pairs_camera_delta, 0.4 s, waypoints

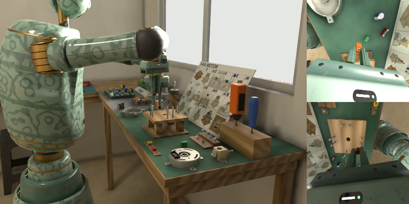R 6 -47 1066, 0 97 24, -82 14 -56, 13. L 16 -1 1232, 1 97 25, 100 -1 0, 14. Base. Camera 389, -1 -97 -24

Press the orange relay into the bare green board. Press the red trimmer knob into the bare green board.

R: position x=+0 y=+0 z=+0 rotation rx=+0.0 ry=+0.4 rz=+0.0 grip=-13 | L: position x=+0 y=+0 z=+0 rotation rx=+0.0 ry=-0.8 rz=-0.3 grip=-13 | base forward=+1 left=+5 turn_left=+0.8
